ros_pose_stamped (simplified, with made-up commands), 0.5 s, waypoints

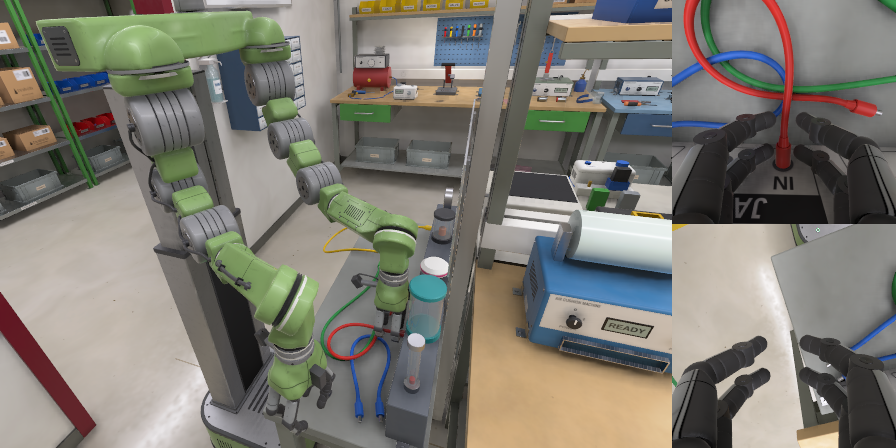R 433 -412 100, -1 0 -100, 29 96 0, 31, tips 18 -23 146, 18 23 146, -18 23 146, -18 -23 147. L 525 -149 50, 0 0 -100, -1 100 0, 18, tips 18 19 146, 18 -16 146, -18 -18 146, -18 18 146. Base. Camera 636 -713 681, -33 79 -52, 93 35 -5
right_pose: {position: {x: 0.4328, y: -0.4119, z: 0.0996}, orientation: {x: -0.144, y: -0.990, z: -0.001, w: 0.003}}
right_gripper: {position: 0.0306}
right_thumb: {thumb_x: 0.0184, thumb_y: -0.0234, thumb_z: 0.1465}
right_index: {index_x: 0.0184, index_y: 0.0232, index_z: 0.1462}
right_middle: {middle_x: -0.0184, middle_y: 0.0232, middle_z: 0.1462}
right_ring: {ring_x: -0.0184, ring_y: -0.0226, ring_z: 0.1465}
left_pose: {position: {x: 0.5248, y: -0.1493, z: 0.0504}, orientation: {x: 0.006, y: -1.000, z: 0.001, w: 0.002}}
left_gripper: {position: 0.0182}
left_thumb: {thumb_x: 0.0183, thumb_y: 0.0186, thumb_z: 0.1461}
left_index: {index_x: 0.0184, index_y: -0.0156, index_z: 0.1457}
left_middle: {middle_x: -0.0184, middle_y: -0.0179, middle_z: 0.1459}
left_ring: {ring_x: -0.0184, ring_y: 0.0182, ring_z: 0.1457}
base: {forward: 0.0000, left: 0.0000, turn_left: 0.000}

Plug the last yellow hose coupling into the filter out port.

right_pose: {position: {x: 0.4327, y: -0.4118, z: 0.0997}, orientation: {x: -0.144, y: -0.990, z: -0.001, w: 0.003}}
right_gripper: {position: 0.0304}
right_thumb: {thumb_x: 0.0184, thumb_y: -0.0230, thumb_z: 0.1463}
right_index: {index_x: 0.0184, index_y: 0.0235, index_z: 0.1462}
right_middle: {middle_x: -0.0184, middle_y: 0.0235, middle_z: 0.1462}
right_ring: {ring_x: -0.0184, ring_y: -0.0228, ring_z: 0.1462}
left_pose: {position: {x: 0.5002, y: -0.0795, z: 0.0748}, orientation: {x: 0.006, y: -1.000, z: 0.001, w: 0.002}}
left_gripper: {position: 0.0311}
left_thumb: {thumb_x: 0.0183, thumb_y: 0.0234, thumb_z: 0.1473}
left_index: {index_x: 0.0184, index_y: -0.0246, index_z: 0.1467}
left_middle: {middle_x: -0.0184, middle_y: -0.0240, middle_z: 0.1463}
left_ring: {ring_x: -0.0184, ring_y: 0.0228, ring_z: 0.1463}
base: {forward: 0.0002, left: 0.0000, turn_left: 0.000}
